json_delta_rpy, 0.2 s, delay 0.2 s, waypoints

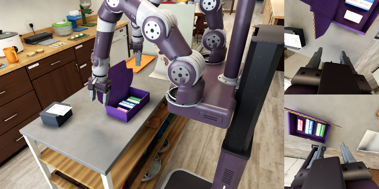R 454 -124 245, 5 -1 -100, 45 -89 3, 56. L 477 210 162, 19 6 -98, -97 -11 -20, 60. Base. Camera -118 748 673, 46 -71 -53, -86 -51 -5

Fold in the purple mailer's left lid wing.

{"right": {"position": {"x": 13.0, "y": 68.7, "z": 43.5}, "rotation": {"roll": -4.0, "pitch": -3.7, "yaw": 27.2}}, "left": {"position": {"x": 43.6, "y": 3.9, "z": 5.4}, "rotation": {"roll": -15.1, "pitch": 5.1, "yaw": -10.7}}, "base": {"forward": 0.2, "left": 0.3, "turn_left": -0.1}}
